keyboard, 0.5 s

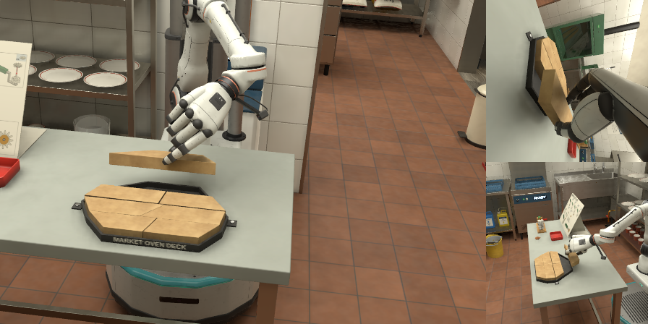R -125 641 1264, -68 73 -7, -9 -17 -98, 30, tips 22 32 176, 22 102 178, 9 64 89, -14 61 79, -31 60 72. Base. Camera 730, 3 46 89, 100 -7 0

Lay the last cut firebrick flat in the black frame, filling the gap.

> a6 f21 s46 k4 x16
